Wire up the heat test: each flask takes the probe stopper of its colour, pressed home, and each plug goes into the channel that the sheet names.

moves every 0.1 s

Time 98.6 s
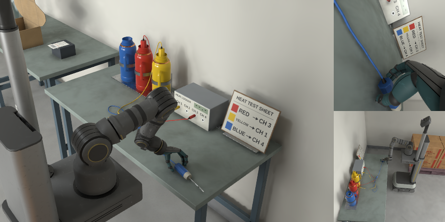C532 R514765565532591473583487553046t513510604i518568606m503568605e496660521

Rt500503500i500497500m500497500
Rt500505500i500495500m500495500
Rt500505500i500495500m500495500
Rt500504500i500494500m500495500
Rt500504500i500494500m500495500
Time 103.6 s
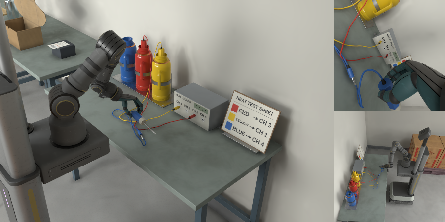C532 R463731620532591473584487553026t513519604i518556605m503558605e451629569

B514572500
B514571501
B514569501
B514566500
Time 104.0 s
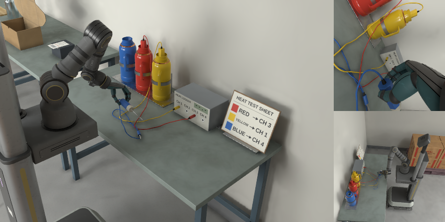C532 R448731646532591473583487554026t513519604i518556605m503558605e436629596

B513563500
B512559500
B511554500
B510549500
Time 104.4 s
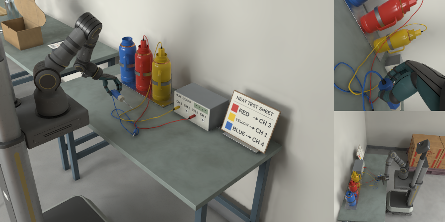C532 R437731666532591472583487554026t513519604i518556605m503558605e423629618

B509543500
B507537500
B506530500
B505523500
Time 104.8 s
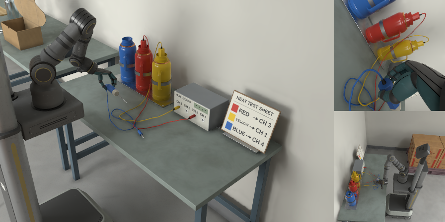C532 R428731681532591472583487554026t513519604i518556605m503558605e415629633

B504516500
B502509500
hold
hold
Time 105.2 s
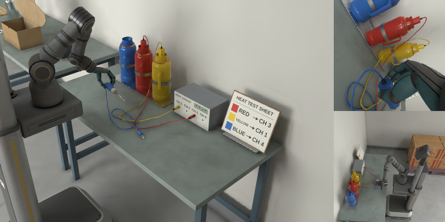C532 R427731684532591473583487553026t513519604i518556605m503558605e413629637

hold
hold
R501490500503502502500
R501478500506504504500
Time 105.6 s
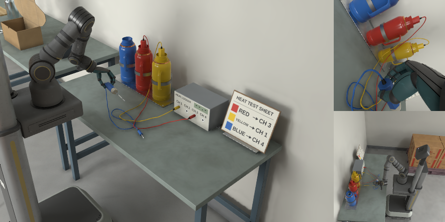C532 R427730684531591473584487553026t513519604i518556605m503558605e413629636

R502463502511507507500
R502452504514509509500e465464461
R502445508517510510500e456463458
R502442512518511511500e451467461
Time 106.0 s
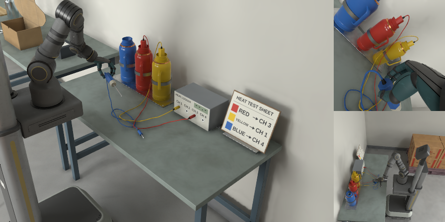C532 R427715686520597486590488542026t513519604i518556605m503558605e404619626

R502442516519511510500e455475467
R502443521520511510500e470485470
R503445525520511509500e487495474
R503446528521512508500
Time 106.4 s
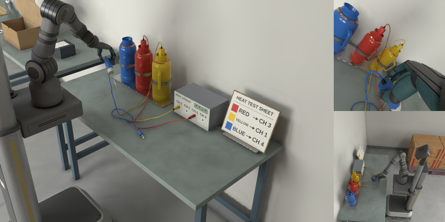C532 R427700692510599502595490530026t513519604i518556605m503558605e393613615

R504448531521512507500
R504450533521512507500
R504453536521512506500
R504455539522512505500
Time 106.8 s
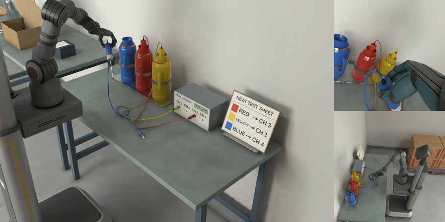C532 R428682705504596526599492513026t513519604i518556605m503558605e394613612

R505458542522512504500
R505461544523511503500
R506463546523511503500
R507466548523511502500
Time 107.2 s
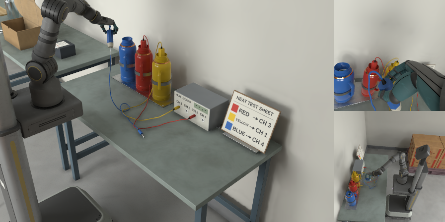C532 R429671717505589546600494501026t513519604i518556605m503558605e392613618

R508468549523512501500
R509471551522512500500
R510475552522512499500
R511478553522512498500
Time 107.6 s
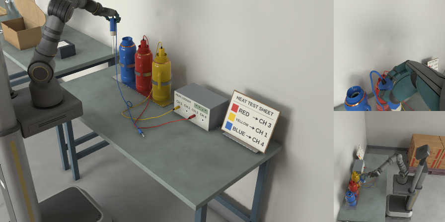C532 R433660736512574566599497485026t513519604i518556605m503558605e395615628

R512482555523512497500
R513485555523511497500
R515490556523511496500
R517493555522511495500
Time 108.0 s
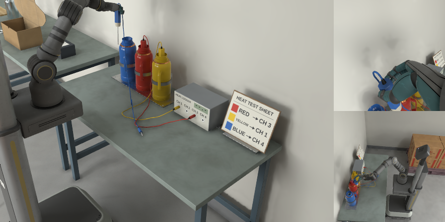C532 R437655754523555580596499472026t513519604i518556605m503558605e401623642

R519497552519510495500
R519499547515508496500
R517502539
R515502530
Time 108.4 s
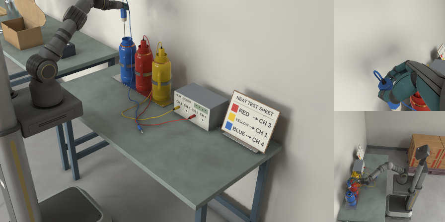C532 R442654767532543585594501465026t513519604i518556605m503558605e401634657

R511502519
hold
hold
hold
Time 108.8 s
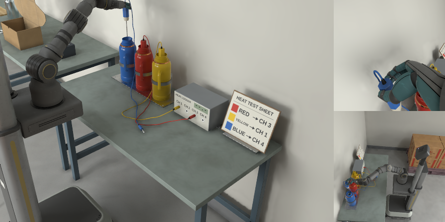C532 R445655772532541585593500464026t513519604i518556605m503558605e400639662

hold
hold
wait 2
R501499498
hold
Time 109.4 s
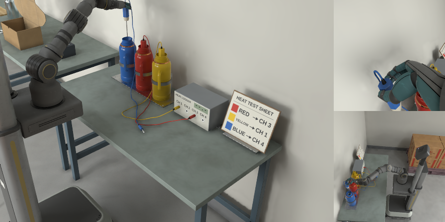C532 R445655772532541585593500464026t513519604i518556605m503558605e400639662

hold
hold
R500509503
R500520506500500501500
R500536506
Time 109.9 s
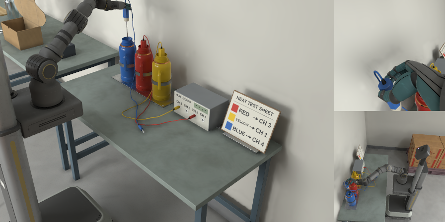C532 R445657773532541585593500464026t513519604i518556605m503558605e400640663

R501547503
R501554501
R501556499
R501550499
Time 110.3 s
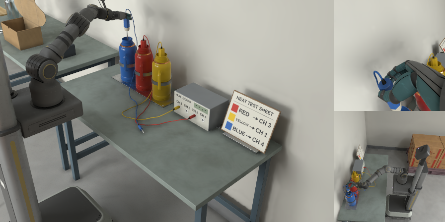C532 R445673774532541585593501464026t513519604i518556605m503558605e402645665

R500541499e507515504
R501531499
R501523499
R501514499
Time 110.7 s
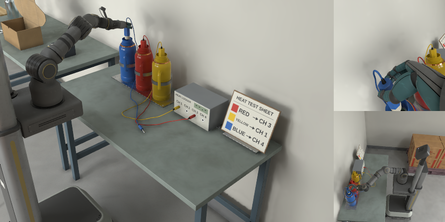C532 R445684774532541585593501464026t513519604i518556605m503558605e404649666

hold
R500506500500500501500
Rt499520494m501494498
hold
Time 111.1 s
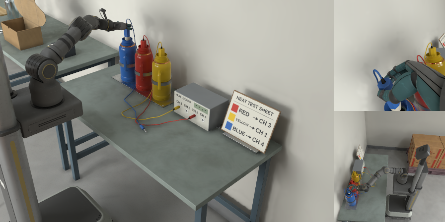C532 R445685774532541585593501464026t515519604i519556605m504557605e404649666

hold
hold
hold
R501511501t500530489i498479492m500491497
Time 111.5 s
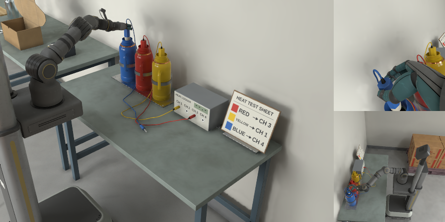C532 R445685774532541586593501464025t515519604i519556605m505557605e404649666

R501519501t501537484i498474489m499488496
R501527501t501537483i498474488
R501531501t502538482i499473488m500487495
R501532501m500486495
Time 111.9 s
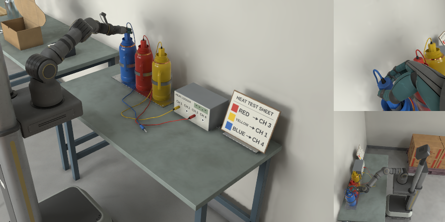C532 R445692774532540586593501464024t514520604i517556605m505557605e404652667

R501530501
R500527500
R500523500
R500518500
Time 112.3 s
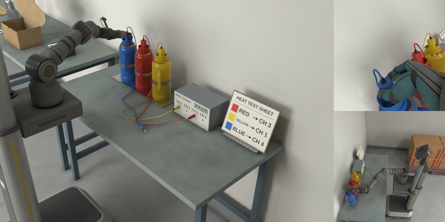C532 R445697774533540586593501464024t515519604i517556605m504557605e404655669

Rt503538482
R501509502
R501505502
R501504502
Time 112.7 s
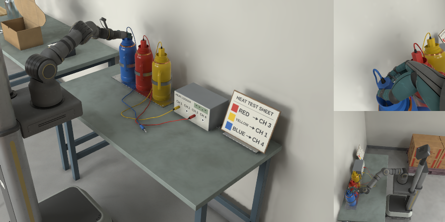C532 R445697774533540586593500464024t515519604i517556605m504557605e404655669

R501504502
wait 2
Rt502530488i500480492m500490496
Rt500511498i500493498m500496499
Rt500499500i500501500m500501500
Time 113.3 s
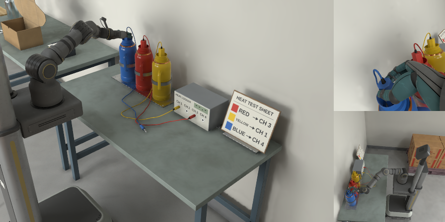C532 R445697774532540585593501464025t515518604i517556605m504557605e404655668

Rt500499500
Rt500499500i500502500m500502500
Rt499499500i500502500m500502500
Rt499496500i500506500m500506500
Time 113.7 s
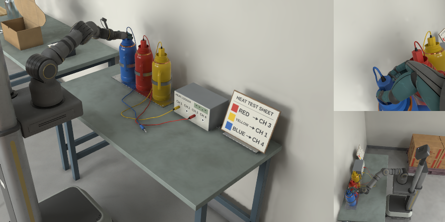C532 R445699774532541585593502464031t515516605i517559605m504560605e404655669

Rt498493500i500509500m500509500
Rt498496500i501507500m500506500
Ri501503500
R500498498
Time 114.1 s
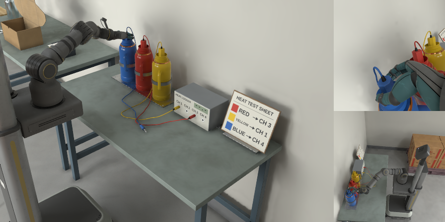C532 R445699774532541585593502464043t513511605i518567605m504567605e404655669

R498494491
R494489482t500501500
R490484473
R486481466
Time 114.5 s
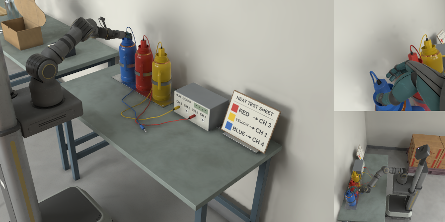C532 R443695769532541585593502464042t513512604i518566605m504567605e405650666

R478481459
R470483454
R464485450
R461486448e491461469
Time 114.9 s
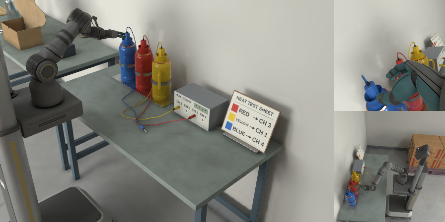C532 R434690755532541586593502465042t513512605i518566605m504567605e405637657

R461487448e488464470
R463487451e486468471
R469489459
R476492468
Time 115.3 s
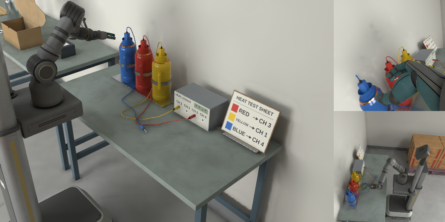C532 R422686741532541586594502465042t513512605i518566605m504567605e401626647

R486495480
R493498490
hold
hold
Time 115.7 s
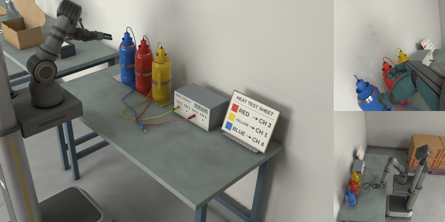C532 R420685737532541585593501464042t513512605i518566605m504567605e399623645

hold
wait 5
B501498500
B502491500
R501499500 B505481500
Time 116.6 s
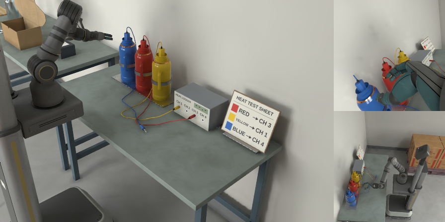C532 R421685736532541585593501464042t513512605i518566605m504567605e400623644

B507470500
B510461500
B512452500
B514446500
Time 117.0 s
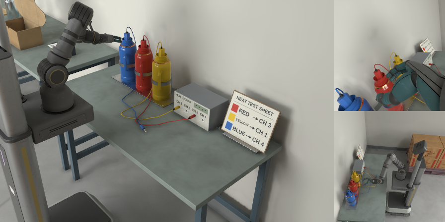C532 R434685727532541585593501464042t513512605i518566605m504567605e413623634

B515440500
B516436500
B516433500
B516433500
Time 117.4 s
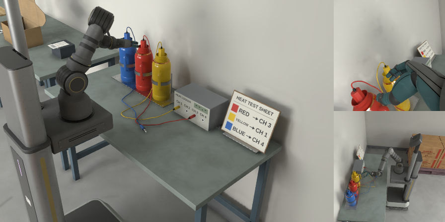C532 R456685711532541585593502464042t513512605i518566605m504567605e436623619

B516434500
B516436501
B515440501
B513446500
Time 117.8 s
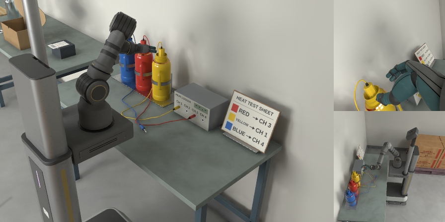C532 R482685693532541585593502464042t513512605i518566605m504567605e459623603

R500500500 B512454500
B510462500
B507471500
B504480500
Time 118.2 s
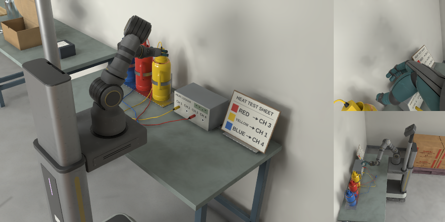C532 R494685685532541585593502464042t513512605i518566605m504567605e473623593

B502491500
hold
hold
hold
